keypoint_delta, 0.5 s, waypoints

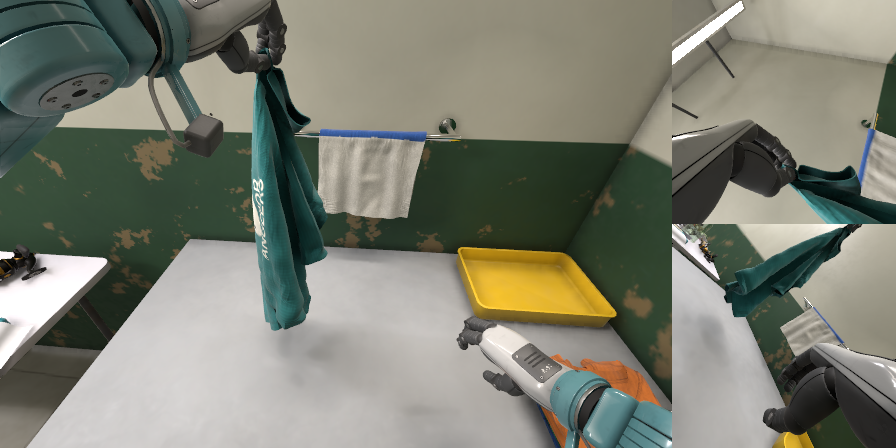R 221 436 250, 0 89 47, -46 -41 78, 37, tips 15 21 125, 21 73 126, 4 73 126. L -83 44 394, 8 54 84, -53 74 -42, 0, tips 15 -45 121, 23 -55 125, 4 -54 123. Base. Head 6 36. Camera 624, 0 58 81, 100 0 0

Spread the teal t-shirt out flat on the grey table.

R515482527441501488460500485t500499500i500500500m500501500 L500500500t503481491i497515493m501504498 B500500500 E500500
